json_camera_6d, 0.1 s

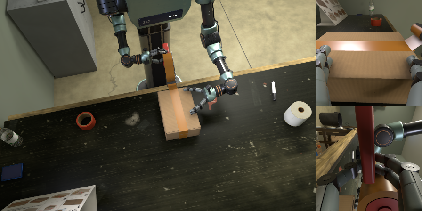R 44 -301 1488, 99 -15 -2, -10 -56 -82, 16, tips 0 -18 146, 12 15 146, -12 15 146. L 170 -28 1368, -94 31 14, -19 -82 53, 126, tips 0 75 144, 12 -74 147, -12 -74 147. Base. Camera 1318, -5 -47 -88
{"right": {"position": [0.044, -0.301, 1.488], "rotation": [-0.114, -0.812, 0.572, -0.103, -0.563, -0.820], "gripper": 0.016, "thumb": [0.000, -0.018, 0.146], "index": [0.012, 0.015, 0.146], "middle": [-0.012, 0.015, 0.146]}, "left": {"position": [0.170, -0.028, 1.368], "rotation": [-0.281, -0.472, -0.835, -0.195, -0.824, 0.532], "gripper": 0.126, "thumb": [0.000, 0.075, 0.144], "index": [0.012, -0.074, 0.147], "middle": [-0.012, -0.074, 0.147]}, "base": [0.000, 0.000, 0.000]}

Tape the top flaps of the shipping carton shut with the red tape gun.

{"right": {"position": [0.045, -0.300, 1.493], "rotation": [-0.122, -0.801, 0.586, -0.097, -0.578, -0.810], "gripper": 0.001, "thumb": [0.000, 0.010, 0.132], "index": [0.012, -0.004, 0.138], "middle": [-0.012, -0.009, 0.134]}, "left": {"position": [0.173, -0.026, 1.374], "rotation": [-0.292, -0.470, -0.833, -0.185, -0.827, 0.531], "gripper": 0.126, "thumb": [0.000, 0.077, 0.144], "index": [0.012, -0.073, 0.147], "middle": [-0.012, -0.074, 0.147]}, "base": [0.000, 0.000, 0.000]}
